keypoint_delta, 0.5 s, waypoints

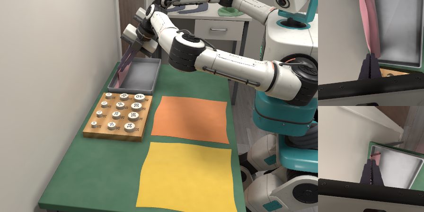R -120 520 1267, -56 83 -1, 82 56 -10, 3. L -146 519 1063, -54 83 14, 83 55 -10, 3. Base. Camera 1468, 0 55 83, 100 0 0

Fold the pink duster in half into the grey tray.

R531524496490492501481489502 L531524496483489503492492502 B500500500
